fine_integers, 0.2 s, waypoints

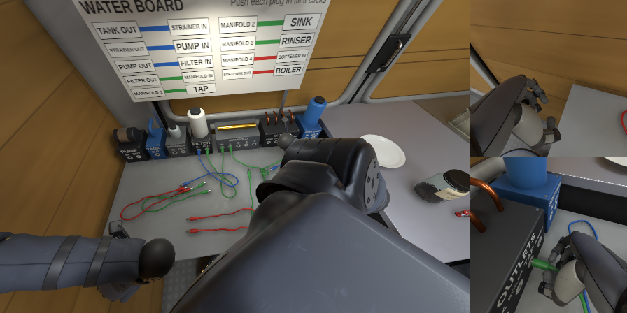R 247 -651 37, 46 -24 -86, -65 -75 -14, 7, tips 18 31 106, 18 63 108, 7 43 74, -10 40 66, -21 39 59. L 340 140 161, 50 0 -87, 0 -100 0, 14, tips 18 -26 106, 17 -67 107, 6 -44 75, -10 -40 66, -21 -39 60. Base. Head -49 54. Camera 98 -55 702, 38 -44 -81, -76 -65 0
24687,-65066,3731,27641,-10936,8265,684,1757,3121,10620,1773,6289,10769,668,4321,7425,-973,4030,6556,-2094,3880,5925,34028,13987,16144,30312,17,8091,1414,1757,-2637,10644,1749,-6708,10749,617,-4395,7457,-981,-4009,6623,-2095,-3912,5972,0,0,0,-8597,9478

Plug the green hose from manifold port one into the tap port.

24562,-64927,3608,27658,-10950,8236,520,1818,3193,10631,1792,6132,10758,665,4324,7467,-974,4035,6592,-2062,3891,5941,34015,14005,16165,30312,15,8092,1416,1757,-2620,10644,1705,-6677,10787,616,-4397,7469,-986,-4045,6603,-2069,-3915,5977,-1,0,2,-8592,9478
